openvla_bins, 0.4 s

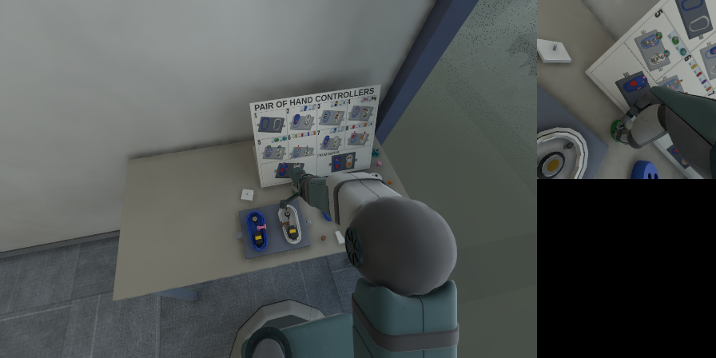R 100 35 837, 10 48 87, -20 -85 49, 6, tips 15 33 124, 16 64 125, 7 43 73. Base. Head 77 60. Camera 764, 0 -50 -87

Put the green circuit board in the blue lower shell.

128 129 129 128 128 128 3 128 130 129 128 126 129 128 128 128 128 128 128 128 128
